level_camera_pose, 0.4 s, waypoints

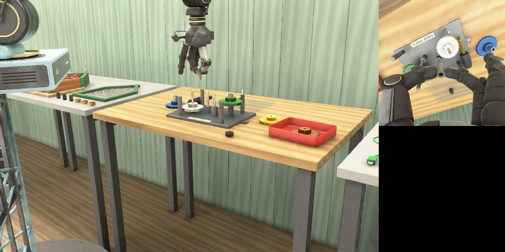R 25 217 1331, -1 100 4, -41 -4 91, 12, tips 0 -21 158, 30 97 176, 0 14 160, -30 101 174. Base. Camera 387, -1 30 95, 100 3 0
R506554583499600504459496591012t500500500i500500500m500500500r500500500 B500500500

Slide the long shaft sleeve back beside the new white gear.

R500564588497600503437496577000t500504498i500499501m500494497r500495502
